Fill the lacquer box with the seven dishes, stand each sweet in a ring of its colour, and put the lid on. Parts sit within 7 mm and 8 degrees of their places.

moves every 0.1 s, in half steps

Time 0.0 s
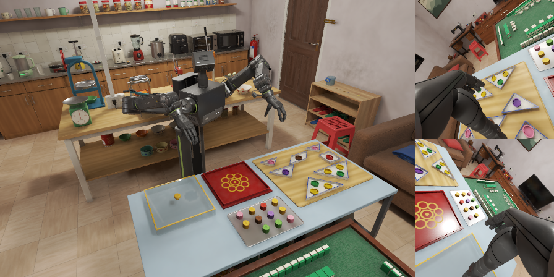C531 R470652509500600500575500434081t513490603i518589604m503590605r489590602l476588586e391629562 L581653557500600500425500566080t513510603i518411604m503410605r489410602l476412586e574605649

R501498503 L500498504
B500501498
B500503491
R500498504 B500507482
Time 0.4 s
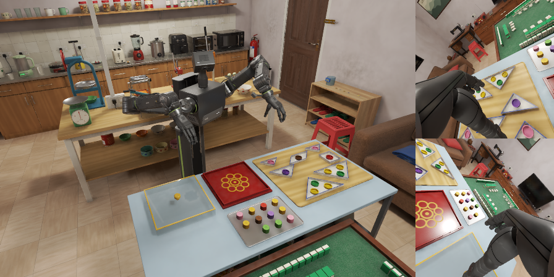C531 R468652510500600500574500433081t513490603i518589604m503590605r489590602l476588586e391629563 L580653556500600500426500567080t513510603i518411604m503410605r489410602l476412586e574605648

B500510472
B500514463
B500517454
B500520446
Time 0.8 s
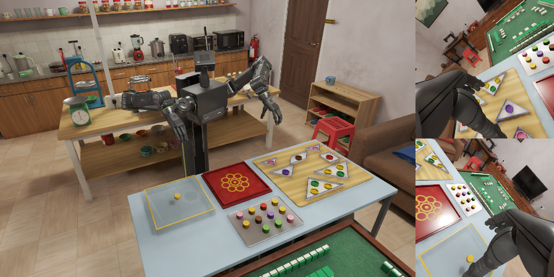C531 R457652516500600500566500425081t513490603i518589604m503590605r489590602l476588586e386629576 L573653550500600500434500575080t513510603i518411604m503410605r489410602l476412586e577605643

L501500503 B500522439
B500524432
B500526426
B501528422
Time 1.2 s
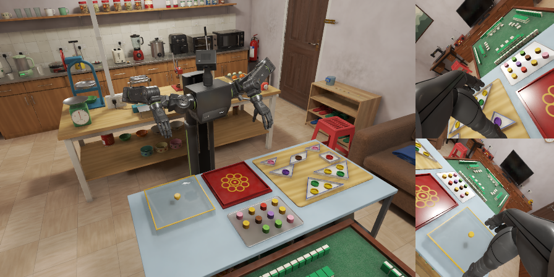C531 R437652530500600500550500414081t513490603i518589604m503590605r489590602l476588586e380629601 L557653540500600500450500587080t513510603i518411604m503410605r489410602l476412586e580605631

B501530418
B501531415
B501531413
B501531413
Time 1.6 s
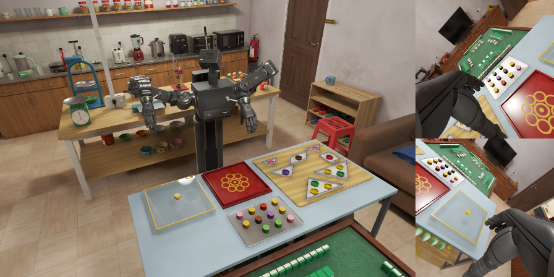C531 R418651551500600500528500404081t513490603i518589604m503590605r489590602l476588586e380629633 L538653532500600500472500596080t513510603i518411604m503410605r489410602l476412586e581605615

B501531413
B501531415
B501530417
B500529421
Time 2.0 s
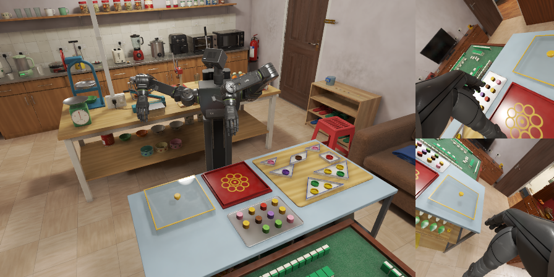C531 R405651576500600500504500400081t513490603i518589604m503590605r489590602l476588586e387629666 L516653529500600500496500600080t513510603i518411604m503410605r489410602l476412586e578605599

B500527426
B500525432
B500522438
B500520445
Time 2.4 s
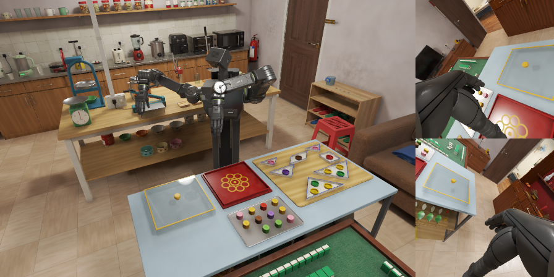C531 R399651598500600500485500401081t513490603i518589604m503590605r489590602l476588586e399630691 L499653531500600500515500599080t513510603i518411604m503410605r489410602l476412586e573605587

B500517453
B500514461
B500510470
B500507480
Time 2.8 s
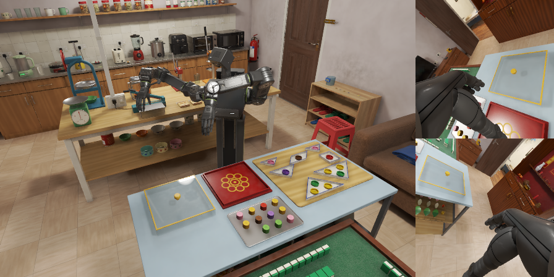C531 R397651611500600500475500403081t513490603i518589604m503590605r489590602l476588586e408630704 L490653533500600500525500597080t513510603i518411604m503410605r489410602l476412586e569605581

B500504490
hold
hold
hold
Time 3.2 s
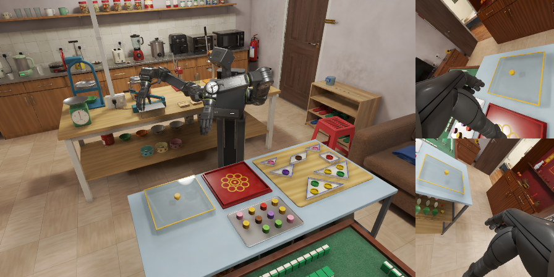C531 R397652612500600500474500403081t513490603i518589604m503590605r489590602l476588586e410629706 L489653533500600500526500597080t513510603i518411604m503410605r489410602l476412586e568605580

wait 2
Lr500502500
Li501500500m501500500r500521501l501508504
Li502500500r501546487l503534504
Lm502500500r502550465l506552486
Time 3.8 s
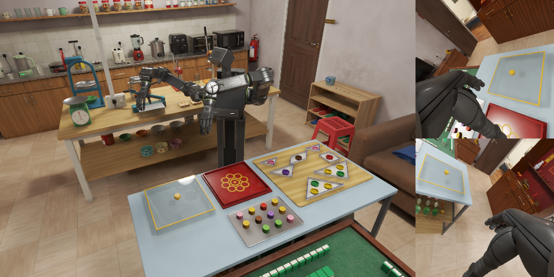C531 R397652612500600500474500403081t513490603i518589604m503590605r489590602l476588586e410629706 L489653533500600500526500597080t513510603i519411604m504410605r490434602l477425591e568605580

Lr502532455l505543464
Ll503520464
hold
Lr500500496
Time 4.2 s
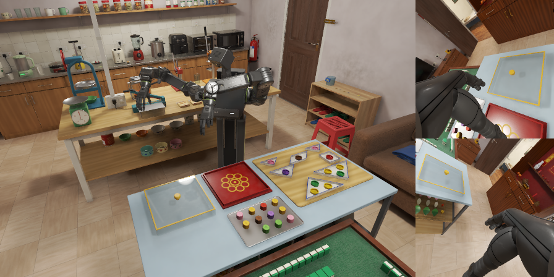C531 R397652612500600500474500403081t513490603i518589604m503590605r489590602l476588586e410629706 L489653533500600500526500597080t513511603i520411604m505410605r492466557l482468554e568605580

L503500502t500497501i500506501m500503500l500500496
L510502504t500491501i500512501m500509500
L520508506500502500500t500489501i500514501m500512500
L546518513500506500500t500489500i500512500m500512500
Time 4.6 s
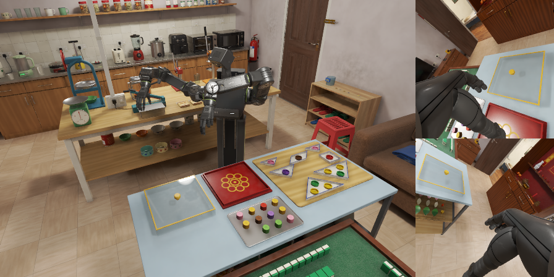C531 R397652612500600500474500403081t513490603i518589604m503590605r489590602l476588586e410629706 L490653534500600500526500596069t513502605i520423606m505419605r492466556l482468551e569605580

L573530520500512500500t500489500i500504500m500512500
L600544528500516500500t500495500i500504500m500505500
L618552535500520500500i501500500e626514507
L628558537500520500500t500493500i500504500m500502500r500500499l500499499e635522512
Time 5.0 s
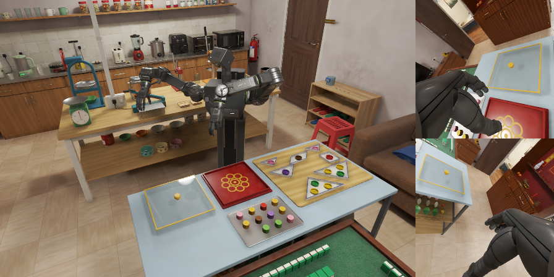C531 R397652612500600500474500403081t513490603i518589604m503590605r489590602l476588586e410629706 L503659537500600500533500594053t513494605i520429606m505428605r492466556l482468550e584606580

L632560539500520500500t500497500i500502500e639532520
L632560539503520499500t500493500i500503500m500504500e640546525
L632562539503522499500t500501500i500500499m500501500l501500500e641558532
L632562539503522499500i500499500r500500501e641572540
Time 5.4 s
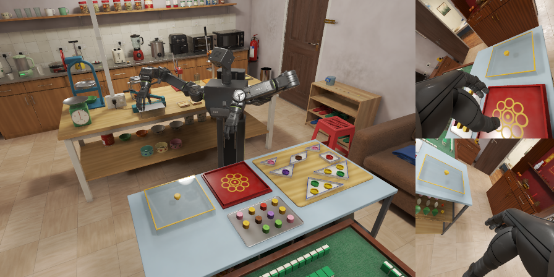C531 R397652612500600500474500403081t513490603i518589604m503590605r489590602l476588586e410630705 L523669543500600500543500590044t513489605i520432605m505431605r492466555l482467550e606612584

L632562539501522498500i500499500e643598543
L633562540501522498500e642624552
L635562538501520498500e637638568
L635562538500520500500
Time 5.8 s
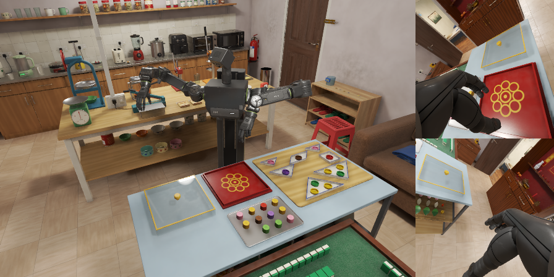C531 R397651612500600500474500403081t513490603i518589604m503590605r489590602l476588586e410630705 L543678549500600500554500584047t513491605i520430605m505431605r492466556l482467550e628629591

L635562538500520500500
L635562538501520498500
L633562537501522498500
L633562537501522498500
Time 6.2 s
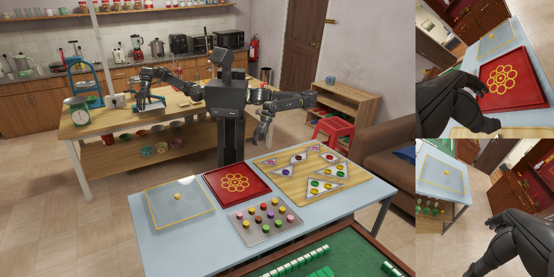C531 R397651612500600500474500403081t513490603i518589604m503590605r489590602l476588586e410629705 L564688555499600500563501578048t513491605i520430605m505431605r492466556l482467550e644650610

L633564537501522498500
L635562538499520497500
L635562538499520497500
L635562538501520498500
